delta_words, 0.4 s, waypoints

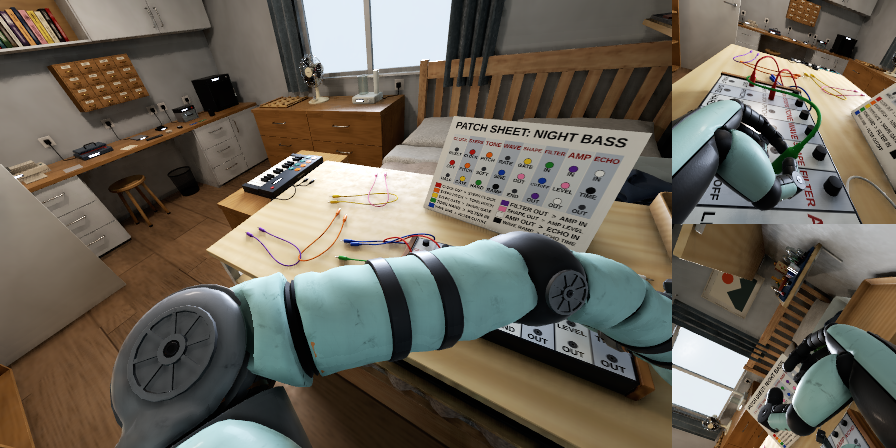R 470 132 12, -41 -23 88, 86 22 46, 12, tips 15 22 90, 14 57 91, 5 36 62. L 348 450 314, 25 47 84, 96 0 -29, 1, tips 15 -28 90, 15 -47 91, 6 -38 52. Base. Head 53 32. Camera 1332, -9 61 79, 99 15 0

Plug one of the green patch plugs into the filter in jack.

R right 0 open 1t500499500i501500500m500501499 L left 2 down 1 away 1 close 1t501493497i502508495m500500501
